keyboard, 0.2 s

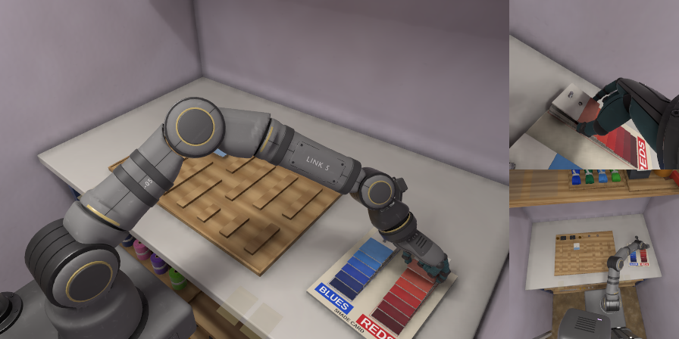R 300 605 448, 19 97 17, 68 -1 -73, 32, tips 12 9 104, 12 70 105, 6 37 53. Base. Camera 651, -2 62 79, 100 4 0

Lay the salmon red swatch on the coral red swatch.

> f4 x15
